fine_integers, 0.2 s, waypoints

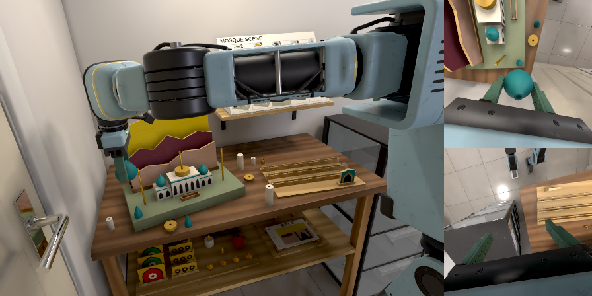R 340 -132 279, 0 0 -100, 0 100 0, 110. L 324 722 182, 0 0 -100, -100 8 0, 54. Base. Camera -337 633 513, 88 -23 -41, -28 -96 -5
34048,-13179,27889,-12,-31415,15,11000,32445,72157,18190,21279,-23107,-6,5407,0,0,0

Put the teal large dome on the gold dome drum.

34083,-13202,27898,-12,-31418,11,11000,35092,67694,19790,21231,-23086,24,4410,2,7,-1
